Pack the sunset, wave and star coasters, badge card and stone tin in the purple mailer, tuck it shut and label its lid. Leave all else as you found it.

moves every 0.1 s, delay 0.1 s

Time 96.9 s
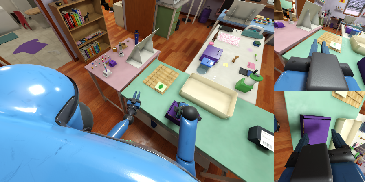C556 R573671325515587546526452583080e555652226 L502670362528504596596499472017e440647243 E528556

R530504487503504497460 L529498493499509514500
R536505485503504496460 L534497493499511516500
R535504485503504496460 L532498493499511516500
R533504485503504496471 L530499493499512515500
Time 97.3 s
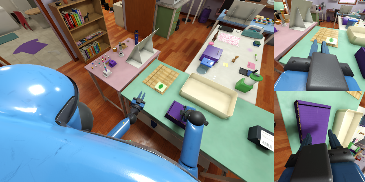C556 R588672319521585549528447580045e554653219 L515669359540513591589519458002e439648247 E528556

R532504485503504496500 L529499493499512515500
R533504485503505496500 L527499494499512515500
R533504485503505496500 L527500494499513514500
R534505485503504496500 L528500494499514514500
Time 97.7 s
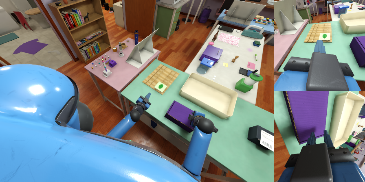C556 R602674312529581551530442575030e552653214 L528669356551525582574536443000e442650251 E528556

R539505483503505496500 L530500493499515516500
R543506480504506495500 L532501493499517518500
R546506478504506495500 L533501494499519519500
R548506478504506495500 L532500494499520519500
